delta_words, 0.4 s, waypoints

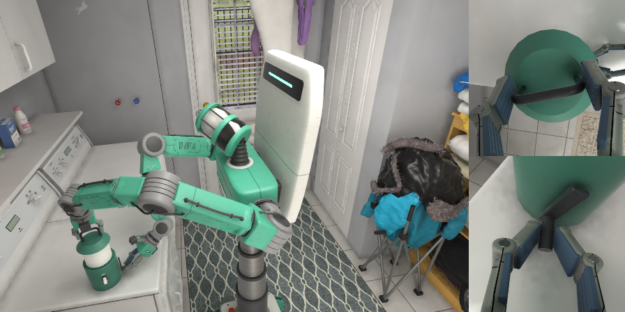R -475 958 850, -70 62 -36, -46 0 89, 15. L -564 749 822, -17 94 31, 88 1 47, 65. Base. Camera 998, -2 48 88, 100 4 0

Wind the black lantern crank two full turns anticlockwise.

R left 22 up 10 away 43 tipaway 0 close 3 L down 7 near 1 cw 1 close 10 B500500500
